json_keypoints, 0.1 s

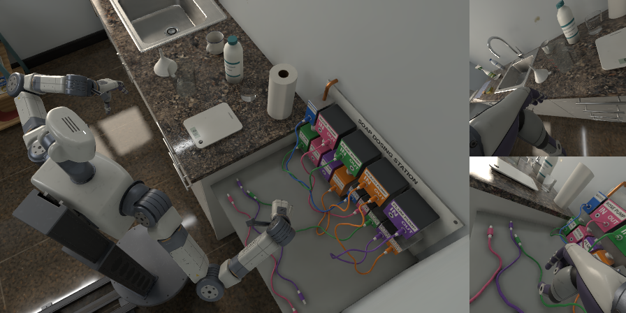R 308 -563 104, 6 6 -100, 96 28 7, 16, tips 15 25 124, 15 69 125, 7 44 74, -10 40 66, -22 39 60. L 402 198 272, 0 0 -100, -100 0 0, 96, tips 15 12 123, 21 -106 124, 4 -106 125, -13 -107 122, -28 -104 102. Base. Camera -152 -688 1375, 42 26 -87, 47 -88 -4
{"right": {"points": [300.6, -569.6, 223.8, 290.5, -567.7, 102.9, 325.0, -557.4, 105.6], "thumb": [15.1, 25.0, 124.0], "index": [14.9, 68.5, 125.2], "middle": [6.6, 43.8, 74.3], "ring": [-9.8, 40.1, 66.0], "little": [-21.6, 39.2, 59.8]}, "left": {"points": [401.9, 198.4, 391.7, 343.8, 198.4, 271.7, 459.8, 198.5, 271.6], "thumb": [15.1, 12.0, 123.1], "index": [21.1, -105.7, 124.2], "middle": [4.0, -106.2, 125.3], "ring": [-12.5, -106.9, 121.5], "little": [-28.1, -104.4, 102.2]}, "base": [0.0, 0.0, 0.000]}

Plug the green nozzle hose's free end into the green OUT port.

{"right": {"points": [314.0, -555.4, 210.6, 303.7, -526.2, 93.2, 339.7, -522.2, 96.7], "thumb": [15.2, 24.9, 124.0], "index": [14.7, 68.4, 125.1], "middle": [6.6, 43.7, 73.9], "ring": [-9.8, 40.0, 65.9], "little": [-21.4, 39.3, 59.4]}, "left": {"points": [401.9, 198.5, 391.6, 343.8, 198.4, 271.6, 459.8, 198.6, 271.5]}}
